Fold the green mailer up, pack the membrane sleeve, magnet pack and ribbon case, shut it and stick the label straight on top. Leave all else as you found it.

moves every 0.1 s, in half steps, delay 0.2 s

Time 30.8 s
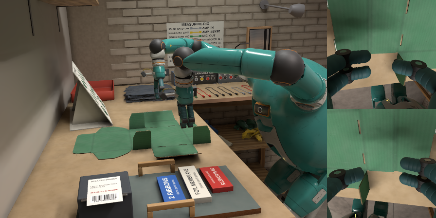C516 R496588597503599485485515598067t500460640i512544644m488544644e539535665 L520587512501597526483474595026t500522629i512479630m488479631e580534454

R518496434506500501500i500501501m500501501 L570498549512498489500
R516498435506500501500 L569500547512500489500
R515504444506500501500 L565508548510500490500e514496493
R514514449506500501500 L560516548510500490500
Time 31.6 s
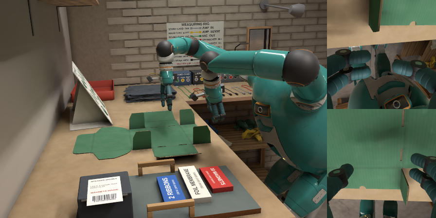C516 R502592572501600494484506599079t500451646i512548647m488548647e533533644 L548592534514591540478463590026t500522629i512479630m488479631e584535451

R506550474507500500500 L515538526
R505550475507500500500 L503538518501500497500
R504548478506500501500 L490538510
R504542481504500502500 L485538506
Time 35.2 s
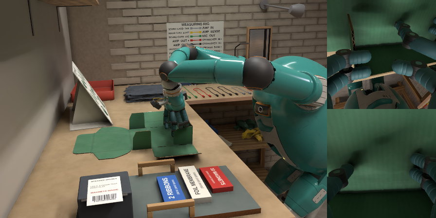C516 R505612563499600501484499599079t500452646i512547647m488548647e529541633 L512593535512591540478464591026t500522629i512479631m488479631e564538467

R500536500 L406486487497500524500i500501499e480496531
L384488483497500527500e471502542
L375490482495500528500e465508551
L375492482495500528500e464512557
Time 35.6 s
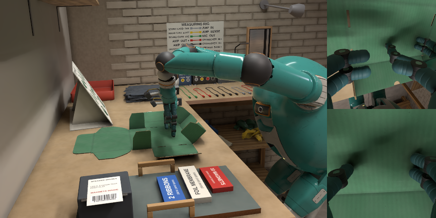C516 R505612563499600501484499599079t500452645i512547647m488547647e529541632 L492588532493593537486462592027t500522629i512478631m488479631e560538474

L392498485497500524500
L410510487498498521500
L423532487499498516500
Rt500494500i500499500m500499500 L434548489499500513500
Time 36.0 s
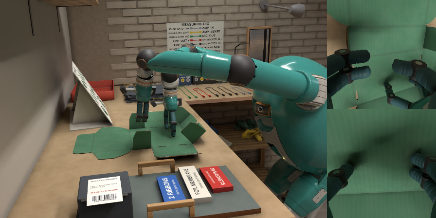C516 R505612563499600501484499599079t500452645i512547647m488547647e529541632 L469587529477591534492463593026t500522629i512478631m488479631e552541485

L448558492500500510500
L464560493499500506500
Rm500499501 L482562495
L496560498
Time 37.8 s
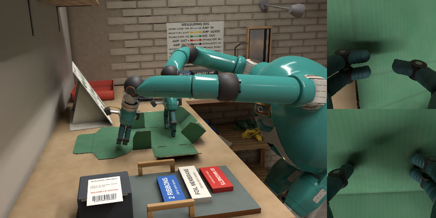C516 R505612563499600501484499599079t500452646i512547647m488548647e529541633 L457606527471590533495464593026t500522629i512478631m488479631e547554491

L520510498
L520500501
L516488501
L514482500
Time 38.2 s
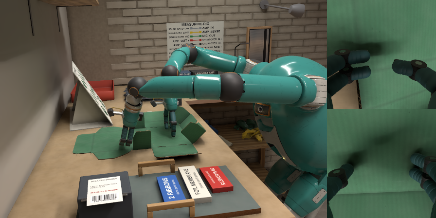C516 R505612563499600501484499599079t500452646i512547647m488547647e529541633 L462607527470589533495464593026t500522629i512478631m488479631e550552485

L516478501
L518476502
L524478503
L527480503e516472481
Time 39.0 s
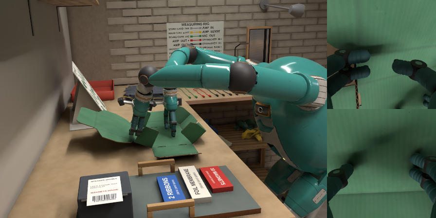C516 R505612563499600501484499599079t500452646i512547647m488547647e529541633 L471596528469589533495464593027t500522629i512478631m488479631e556543477

L535496505499498506500
L537498504498498508500
L539502504500500510500
Rt500492499i500500499 L543508506498500508500
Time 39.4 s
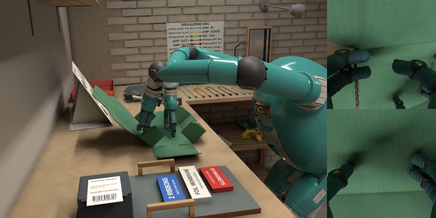C516 R505612563499600501484499599079t500451646i512547647m488547647e529541633 L478593529465588532497465593026t500522629i512478631m488480630e561539470

Ri500501500 L543512506499500506500m500498501
Ri500501500 L542516505
Rt500493500i500500501m500500501 L538518503
L532522504m500497502
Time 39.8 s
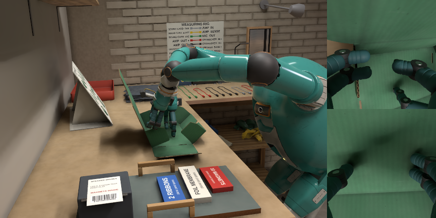C516 R505613563499600501484499599079t500451645i512547646m488547646e529541632 L488594531459586531500466594026t500522629i512478631m488480629e567536464

L522520504
L510514500
Rt500493501 L501512497m500497502
hold
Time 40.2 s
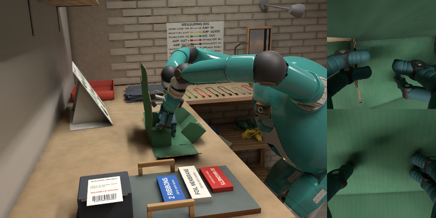C516 R505613563499600501484499599079t500451645i512547647m488547646e529541632 L494596532459586531500466594026t500522629i512478631m488480630e570536462

Lm500496502
R500526500t500490501i500503500m500503501
R500506500i500504500m500504501 Lm500496503
R500494500t500489500
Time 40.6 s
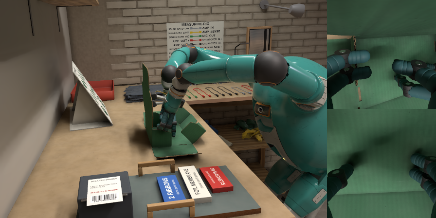C516 R505612563499600501484499599079t500452645i512547647m488547647e529541632 L494596532459586531500466594026t500522629i512478631m488480630e570536462

R500494500i500502500m500504501 Lm500495503
Rt500501500m500500499
Rt500506500i500499500m500499499 Lm500494503
Rt500507500
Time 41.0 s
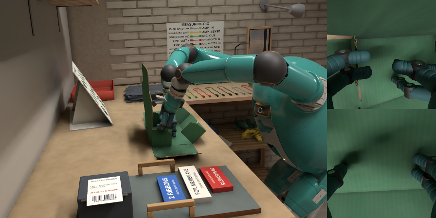C516 R505612563500600502484498599093t500442646i512551647m488552648e529541632 L494596532460586531499466594026t500522629i512478631m488480630e570536462

hold
Lm500494503
R497502499 Lm500494504
hold
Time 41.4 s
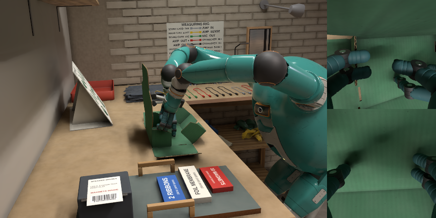C516 R505611563499600502484498599085t500448646i512550647m488550647e529541632 L494596532460586531499466594026t500522629i512478631m488480630e570536462

Lm500494504
Lm500494503
hold
R498500501t500501500i500497500m500497500 Lm500494503
R501486502496500501500t500509497i500488493m500488493
R503468505492500503500t500510495i500488492m500488492
R505460507491500504500t500510493i500487486m500487486
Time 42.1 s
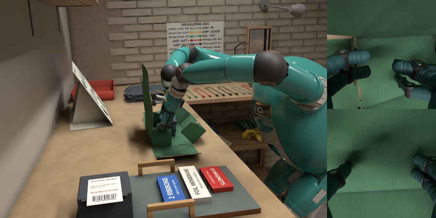C516 R505610563499600500484499599079t500450645i512546646m488546646e529540633 L494595532460586531499466594026t500522629i512478631m488479631e570536462

R506458508491500504500t500507492i500488489m500488489
R507454510489500505500t500512488i500489492m500489492e513476537 Lm500494503
R506452513486500505500t500510491i500490497m500490497e516476545
R509452516483498507500t500507494i500494499m500494499e519478552
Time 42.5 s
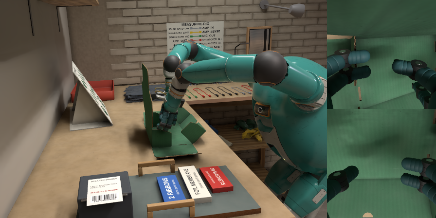C516 R506600565495600493484507598049t500464636i512529632m488529632e531535641 L494595532460586531499466594027t500522629i512478631m488479631e570535462

R511450519481498508500t500504498i500495500m500495500
R511454519484498509500t500504500i500497500m500497500
R510460518486498507500t500506500
R511472519487498509500i500499499m500499499
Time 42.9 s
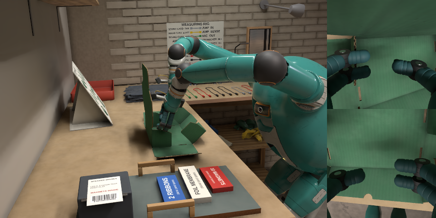C516 R509588569489597478482519596033t500473630i512522631m488522631e536531653 L494595532460586531499466594027t500522629i512478631m488479631e570535462

R515484521486498512500t500506497i500497498m500497498
R520494525486496515500t500499500i500499500m500499500
R524502532485496517500t500502499i500496499m500496499
R528508534485496520500t500500501i500501501m500501501
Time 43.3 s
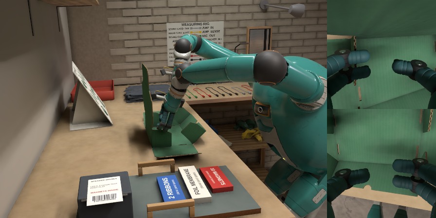C516 R512584574479592468477528593027t500477628i512521630m488521630e541531664 L494595532460586531499466594027t500522629i512478631m488479631e570535462

R530510533485496520500t500501501
R523512526487498516500
R511514516492498510500 Lm500495502
R503520508496498505500
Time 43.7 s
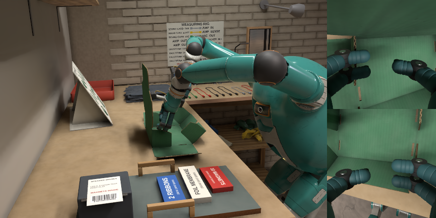C516 R517586580468585458471533590026t500478629i512521630m488521630e549534678 L494595532460586531499466594027t500522629i512478631m488479631e570535462

R497526502
R493528500e497502495
R489526498502500496500
R476518497503500486500
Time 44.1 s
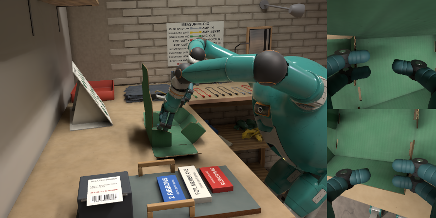C516 R517591581467584456470534589027t500478630i512521630m488521630e550536680 L494595532460586531499466594027t500522629i512478631m488479630e570535462

R465510495505500475500 Lm500495503
R455508492503500476500
R453510491502500482500m500503502 L497512499502500499500
R454516493m500503503
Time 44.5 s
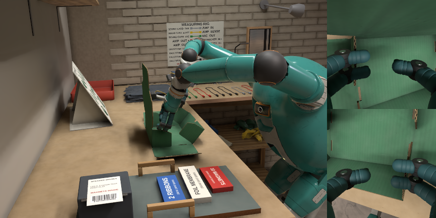C516 R511593580478589459474536590025t500478630i512521630m488519629e546537676 L494595532459586531499466594027t500522629i512478631m488479630e570535462

R454518493501500497500m500504503
R458522495499500496500
R462524495500500490500m500505503
R468522496502500482500
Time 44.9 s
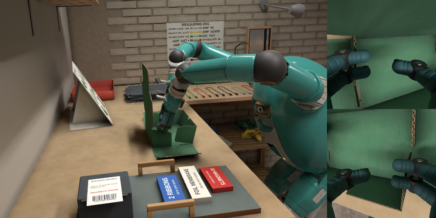C516 R501596579484590460477536590026t500478630i512521630m488519630e541539671 L494595532459586531499466594027t500522629i512478631m488479631e570535462

R472520495503500476500m500505503
R481522496503500476500
R492522498502500482500e486506476
R499524498502500489500e492508488
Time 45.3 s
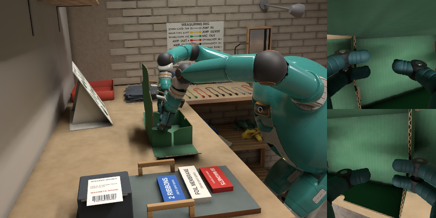C516 R496599578497592462482537591027t500478630i512521630m488521631e536543665 L494595532459586531499466594027t500522629i512478631m488479631e570535462

R500528500500500493500e495510496 Lm500496503
R500530500m500505503e495510496
Re496512501 Le500500500
Ri500503503m500507504
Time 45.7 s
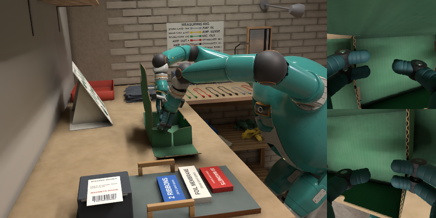C516 R496600578501593463484537592024t500478630i512519628m488519629e536542663 L494595532459586531499466594027t500522629i512478631m488479631e570536462

Ri500504504m500508505
Ri500505504
Ri500506505m500509506
L495508503502500496500
Ri500507505m500510506 L496502508503500493500
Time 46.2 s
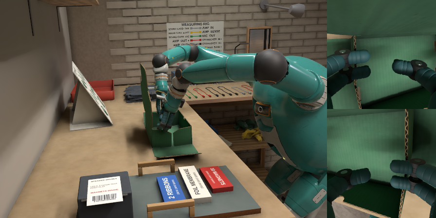C516 R496600578501593463484536592024t500478630i512518629m488519629e536542663 L494595532459586531499466594027t500522629i512478631m488479631e570535462

L495496511
Ri500507505 L495492511501500497500m500499501
Rm500510505 L498482508m500501499
Ri500508505 L505476504m500503498
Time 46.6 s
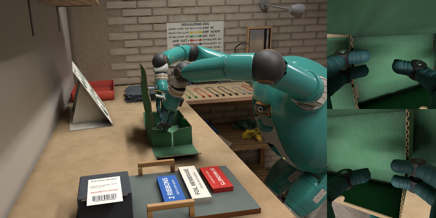C516 R496600578501593463484536592025t500478630i512519630m488520630e536542663 L494595534462587532498465594028t500522629i512478631m488475633e568534464

Rm500510505 L512476496498500497500
L517480486495498493500m500503498
Ri500509505 L522486465489496488500
L527490447481496484500
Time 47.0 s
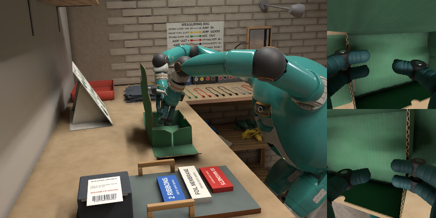C516 R496600578501593463484536592025t500478630i512519630m488520630e536542663 L496589534464588530497466594027t500522629i512478631m488478632e570532463

Rm500510506 L526492443479494480500
Ri500509504m500510505 L522494448480494482500e511482502
L513498469489496488500
Ri500509504 L502500489
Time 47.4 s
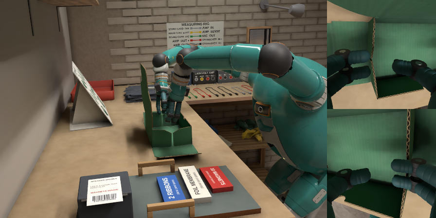C516 R496600578501593463484536592026t500478630i512520631m488521631e536542663 L504587521475596516489481598027t500522629i512478631m488479630e573529463

Ri500509504 L496502498499500498500
Ri500509504
hold
Ri500509504
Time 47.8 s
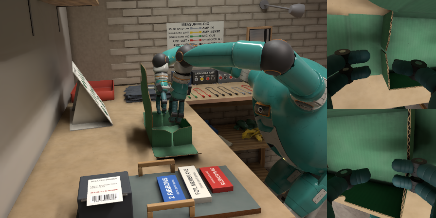C516 R496600578501593463484536592026t500478630i512521631m488521631e536542663 L504587519477596514488483598027t500522629i512478631m488479630e574528463

hold
L497502502
Ri500509504
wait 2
L501512473499500498500t500508500i500493500m500492500
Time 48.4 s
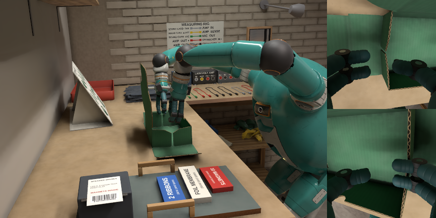C516 R496600578501593463484536592026t500478630i512521631m488521631e536542663 L504587520477596514488483598027t500522629i512478631m488479630e573528463

L506522445t500511500i500490499m500489500
L506528428498500497500
L507530425i500495500
L506532428498500497500t500502501m500498500e530514470
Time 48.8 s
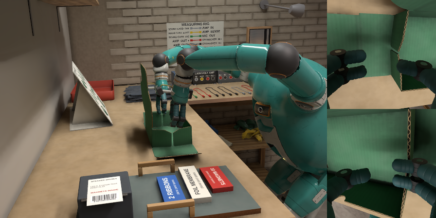C516 R496600577501593463484536592027t500478630i512521631m488521631e536542663 L506591508478597513488484598046t500532629i512470630m488469631e578531457

Rm500509504 L506534435497500495500t500501500
Ri500509503 L503536452
L502546467499498496500
Rm500508504 L499552484
